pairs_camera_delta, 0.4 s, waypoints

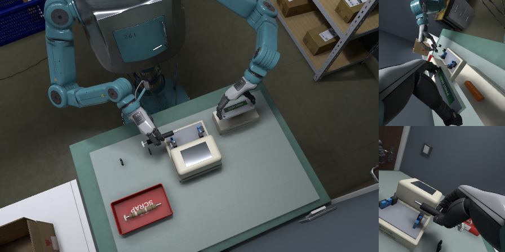R -108 39 1123, 42 51 75, 35 68 -65, 13, tips 15 32 125, 22 59 126, 4 60 125. L 171 -61 1123, 15 67 73, 93 -35 13, 96, tips 16 21 118, 21 -115 119, 4 -114 120. Base. Camera 1187, -1 -38 -93

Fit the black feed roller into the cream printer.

R: position x=+82 y=-29 z=+18 rotation rx=-0.1 ry=+0.0 rz=-0.1 grip=-13 thumb thumb_x=+1 thumb_y=+12 thumb_z=-4 index index_x=-1 index_y=-7 index_z=-3 middle middle_x=+0 middle_y=-4 middle_z=-1 | L: position x=+0 y=+0 z=+0 rotation rx=+0.0 ry=+0.0 rz=+0.0 thumb thumb_x=-1 thumb_y=-16 thumb_z=+5 index index_x=-1 index_y=+11 index_z=+4 middle middle_x=+1 middle_y=+7 middle_z=+2 | base forward=+0 left=+0 turn_left=+0.0
